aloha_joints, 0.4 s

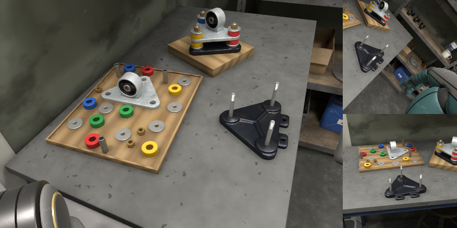R joints -42 -66 -59 87 -43 89 -31, 205 -347 303, 0 0 -100, 100 0 0, 81, tips 13 -10 103, 18 89 104, 3 90 105. Torso joints 531. Base. Camera 12 -246 516, 66 34 -67, 41 -91 -6
[-0.739, -1.154, -1.026, 1.519, -0.748, 1.546, -0.549, 1.00, 0.013, -0.010, 0.103, 0.018, 0.089, 0.104, 0.003, 0.090, 0.105, 0.531, 0.000, 0.000, 0.000]

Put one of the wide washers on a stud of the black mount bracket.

[-0.739, -1.154, -1.026, 1.519, -0.748, 1.546, -0.549, 0.79, 0.013, -0.010, 0.103, 0.014, 0.089, 0.104, 0.004, 0.038, 0.073, 0.531, 0.000, 0.000, 0.000]
